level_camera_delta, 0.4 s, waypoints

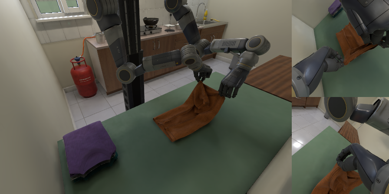R 297 396 662, 15 98 10, 82 -18 54, 0, tips 15 45 122, 23 52 124, 5 57 125, -10 43 56, -22 42 51. L 385 399 536, 13 99 10, 82 -16 55, 0, tips 16 -47 124, 21 -61 126, 4 -45 124, -12 -48 122, -27 -50 110. Base. Camera 1354, -1 61 79, 100 2 0

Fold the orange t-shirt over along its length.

R472481481503500496500t502514493i499493497m500489495r500500500l501500501 L473480481502500496500t502479490i499513495m500504498r500500500l500500500 B500500500
